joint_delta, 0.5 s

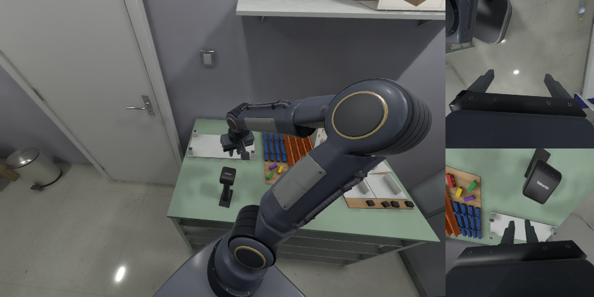R joints -22 -9 -46 123 -38 46 24, 315 -414 206, 19 -15 -97, 48 88 -4, 21. L joints 43 -30 -22 123 -21 67 -39, 90 439 252, 0 0 -100, -34 94 0, 110. Torso joints 413. Base. Head -45 48. Camera 25 -56 742, 47 -47 -75, -71 -71 0

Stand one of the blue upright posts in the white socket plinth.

R684673372417879314075500 E501500
